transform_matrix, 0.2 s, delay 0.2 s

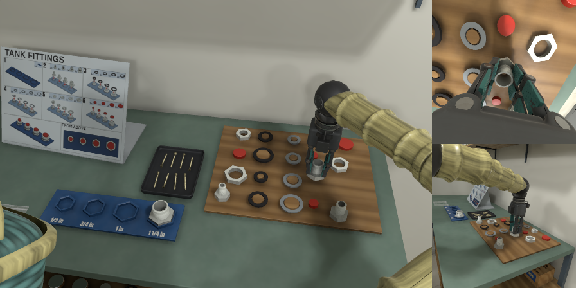R 794 -423 56, 0 0 -100, -17 -99 0, 30. Base. Camera -39 -262 869, 73 11 -67, 14 -99 -1
matrix: 0.985 -0.170 0.005 0.794 -0.170 -0.985 0.001 -0.423 0.005 -0.001 -1.000 0.056; gripper: 0.030
base: 0.000 0.000 0.000

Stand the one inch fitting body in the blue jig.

matrix: 0.987 -0.162 0.007 0.780 -0.162 -0.987 0.003 -0.391 0.006 -0.004 -1.000 0.114; gripper: 0.026
